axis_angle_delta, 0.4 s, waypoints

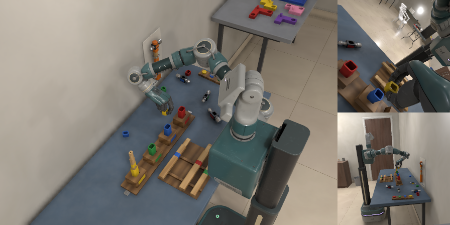R 478 -154 201, -15 6 -99, -97 -22 14, 18, tips 16 31 124, 24 65 125, 6 64 125, -10 42 56, -22 42 51. Base. Camera -130 646 1304, 39 -54 -74, -83 -55 -4

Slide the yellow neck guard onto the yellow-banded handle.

position: -1.0 14.6 3.7; rotation: 0.37 0.43 -0.83 6.8; gripper: 0.3; thumb: 0.2 1.7 -0.6; index: -0.1 -0.8 -0.2; middle: 0.0 -1.0 -0.4; ring: 0.0 0.0 0.1; little: 0.1 -0.1 0.1
base: 0.0 0.0 0.0
